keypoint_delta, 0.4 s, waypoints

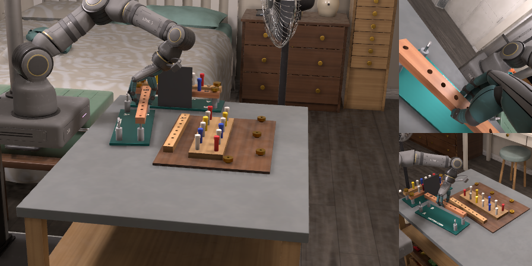R -152 577 1850, -1 100 3, -100 -1 0, 22, tips 13 21 104, 18 55 105, 3 55 105. Base. Camera 662, 1 34 94, 100 -2 0

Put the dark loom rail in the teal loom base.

R503502500484499499514500499t501510498i499495499m500497499 B500500500
